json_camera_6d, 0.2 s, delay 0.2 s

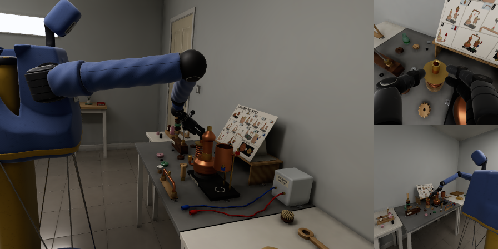R 72 62 1603, 48 54 69, 71 22 -67, 47, tips 0 -36 176, 15 34 178, -15 34 178. Base. Camera 656, 7 -97 -23
{"arm": {"position": [0.072, 0.062, 1.603], "rotation": [0.516, -0.810, 0.279, 0.707, 0.218, -0.673], "gripper": 0.047, "thumb": [0.000, -0.036, 0.176], "index": [0.015, 0.034, 0.178], "middle": [-0.015, 0.034, 0.178]}, "base": [0.000, 0.000, 0.000]}

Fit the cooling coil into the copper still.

{"arm": {"position": [0.095, 0.086, 1.633], "rotation": [0.514, -0.812, 0.277, 0.707, 0.219, -0.672], "gripper": 0.047, "thumb": [0.000, -0.036, 0.176], "index": [0.015, 0.034, 0.178], "middle": [-0.015, 0.034, 0.178]}, "base": [0.000, 0.000, 0.000]}
